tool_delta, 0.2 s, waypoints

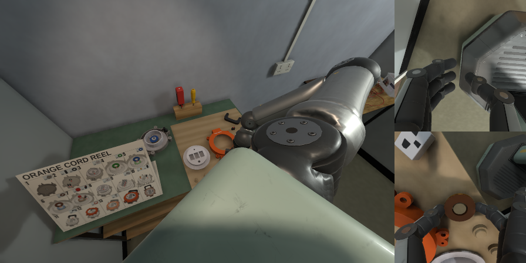R 189 712 336, -1 100 -3, -16 -3 -99, 46, tips 0 -33 145, 23 90 139, 0 31 146, -23 92 138. L -248 1102 -231, 0 100 1, 69 -1 72, 13, tips 0 17 145, 23 -15 147, 0 -15 147, -23 -15 147. Base. Head -46 52. Camera 1537, 0 79 62, 100 0 0

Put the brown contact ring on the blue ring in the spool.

R500500490499500501485t500506498i500498500m500488498r500497502 L500500500501499501501t500500500i500499500m500499500r500499500 B500500500
